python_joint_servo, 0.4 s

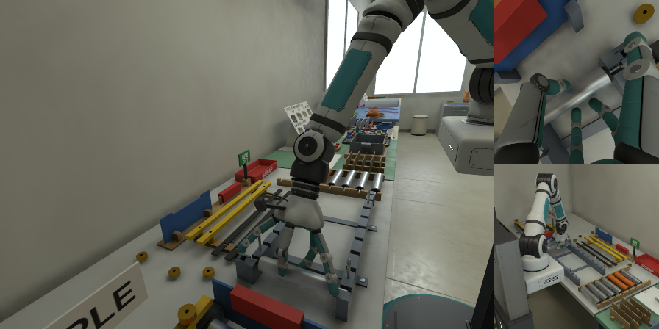R joints -45 46 103 56 17 84, 455 480 51, 8 43 -90, -1 -90 -43, 44, tips 0 -30 146, 101 -33 138, 18 24 146, -17 23 146, -98 -32 140. Torso joints 717. Base. Camera 294 873 421, 50 -81 -31, -86 -50 -8
arm.servo_j([-0.782, 0.795, 1.794, 0.983, 0.298, 1.472])
arm.gripper.move(0.044)
arm.move_thumb(0.000, -0.030, 0.146)
arm.move_index(0.101, -0.033, 0.138)
arm.move_middle(0.018, 0.024, 0.146)
arm.move_ring(-0.017, 0.023, 0.146)
arm.move_little(-0.098, -0.032, 0.140)
torso.move(0.717)
base.move(0.000, 0.000, 0.000)

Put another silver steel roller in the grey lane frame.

arm.servo_j([-0.700, 0.647, 1.872, 0.783, 0.408, 1.499])
arm.gripper.move(0.045)
arm.move_thumb(0.000, -0.030, 0.147)
arm.move_index(0.111, -0.036, 0.131)
arm.move_middle(0.018, 0.023, 0.146)
arm.move_ring(-0.018, 0.024, 0.146)
arm.move_little(-0.112, -0.036, 0.130)
